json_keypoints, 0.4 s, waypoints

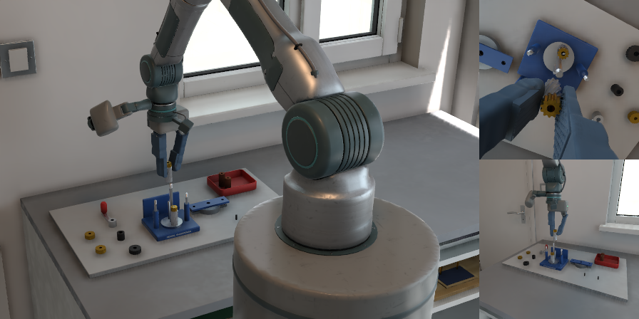R 628 48 164, -1 1 -100, -15 99 1, 16. Base. Camera -915 680 977, 80 -43 -43, -47 -88 1
{"arm": {"points": [628.4, 47.7, 283.5, 630.2, 30.7, 163.4, 624.9, 65.8, 163.6]}, "base": [0.0, 0.0, 0.000]}

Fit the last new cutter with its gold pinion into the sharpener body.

{"arm": {"points": [628.4, 47.9, 230.4, 630.5, 34.1, 110.4, 626.3, 62.2, 110.4]}, "base": [0.2, 0.1, 0.000]}
